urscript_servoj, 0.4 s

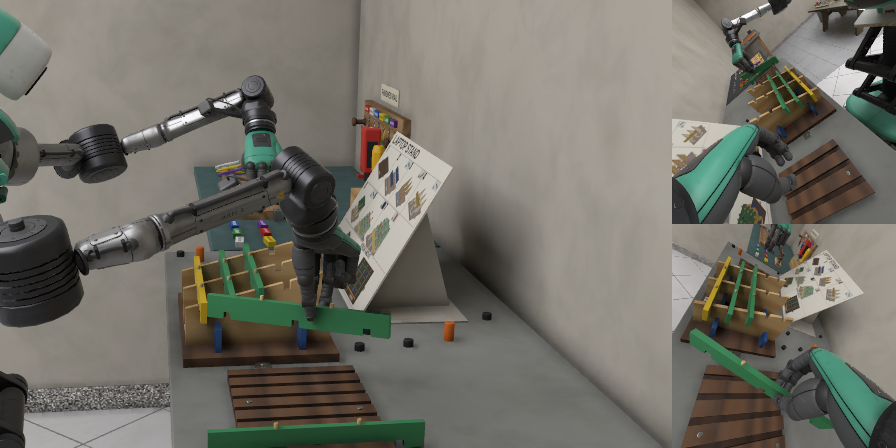R joints 96 72 -69 93 110 -74 -37, 551 -315 123, -1 0 -100, 55 83 -1, 5, tips 15 37 125, 24 57 125, 6 57 126, -10 41 58, -21 41 53. L joints 91 44 -49 66 104 -104 -69, 586 255 140, 0 0 -100, 9 100 0, 18, tips 15 -31 124, 23 -64 126, 6 -63 125, -10 -40 66, -22 -39 59. Torso joints 147. Base. Camera 227 -1507 531, 28 93 -23, 96 -28 3
servoj([1.6823, 1.2612, -1.1985, 1.6220, 1.9219, -1.2948, -0.6421]) # right
rq_move(242) # right
set_thumb([0.015, 0.037, 0.125]) # right
set_index([0.024, 0.057, 0.125]) # right
set_middle([0.006, 0.057, 0.126]) # right
set_ring([-0.010, 0.041, 0.058]) # right
set_little([-0.021, 0.041, 0.053]) # right
servoj([1.5928, 0.7596, -0.8627, 1.1531, 1.8230, -1.8077, -1.1964]) # left
rq_move(207) # left
set_thumb([0.015, -0.031, 0.124]) # left
set_index([0.023, -0.064, 0.126]) # left
set_middle([0.006, -0.063, 0.125]) # left
set_ring([-0.010, -0.040, 0.066]) # left
set_little([-0.022, -0.039, 0.059]) # left
set_torso([0.147])
set_base([0.000, 0.000, 0.0000])

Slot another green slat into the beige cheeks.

servoj([1.8480, 1.1054, -1.2716, 1.8924, 1.5287, -1.2436, 0.3044]) # right
rq_move(255) # right
set_thumb([0.016, 0.046, 0.122]) # right
set_index([0.023, 0.053, 0.124]) # right
set_middle([0.006, 0.052, 0.123]) # right
set_little([-0.021, 0.041, 0.052]) # right
servoj([1.5946, 0.7601, -0.8619, 1.1537, 1.8233, -1.8084, -1.1957]) # left
rq_move(208) # left
set_thumb([0.015, -0.030, 0.124]) # left
set_index([0.023, -0.063, 0.125]) # left
set_ring([-0.010, -0.040, 0.065]) # left
set_base([0.000, 0.000, -0.0004])
